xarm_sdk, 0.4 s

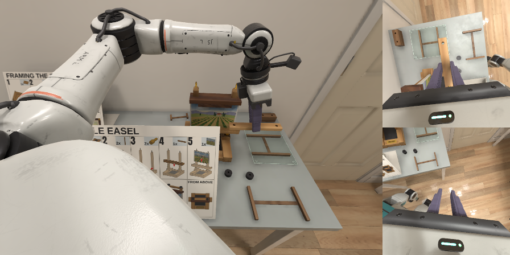R 347 -236 324, 32 14 -94, 39 -92 0, 28. L 548 188 209, 19 -19 -96, -72 -69 -1, 25. Base. Head 46 43. Camera 128 59 555, 51 52 -68, 72 -70 0
right.set_servo_cartesian([347.4, -236.2, 323.6, -179.8, -20.2, 22.9])
right.set_gripper_position(183)
left.set_servo_cartesian([547.8, 188.2, 208.6, -179.6, -15.3, -46.3])
left.set_gripper_position(165)
base.move(0.0, 0.0, 0.0)
head.move(45.7, 43.0)

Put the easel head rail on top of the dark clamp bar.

right.set_servo_cartesian([347.3, -236.3, 323.6, -179.9, -20.2, 22.9])
left.set_servo_cartesian([529.4, 256.3, 277.7, -179.8, -15.5, -46.5])
left.set_gripper_position(0)
base.move(-0.1, 0.0, 0.0)
head.move(45.6, 43.1)
